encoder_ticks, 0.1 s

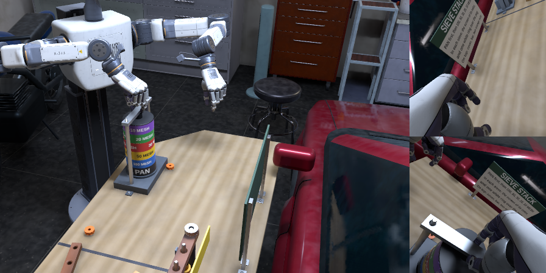R joints 118 50 -103 110 91 -59 32, 545 -141 282, 0 1 -100, 85 52 1, 8, tips 15 30 124, 15 62 126, 7 45 64, -10 42 56, -22 41 51. L joints 100 49 -93 108 72 -64 45, 583 159 208, 0 1 -100, -95 32 0, 23, tips 15 -21 124, 15 -73 125, 7 -43 74, -10 -40 66, -21 -39 60. Torso joints 683. Base. Camera 1562 -799 917, -61 59 -53, 68 73 3
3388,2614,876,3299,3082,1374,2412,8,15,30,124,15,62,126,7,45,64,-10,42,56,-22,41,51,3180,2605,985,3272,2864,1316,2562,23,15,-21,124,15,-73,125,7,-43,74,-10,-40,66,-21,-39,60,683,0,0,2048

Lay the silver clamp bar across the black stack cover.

3389,2614,877,3298,3083,1373,2411,0,16,35,123,16,56,125,7,45,64,-10,43,56,-22,41,51,3180,2605,985,3272,2864,1316,2562,22,15,-20,124,15,-73,125,6,-43,74,-10,-40,65,-21,-39,60,683,0,0,2048
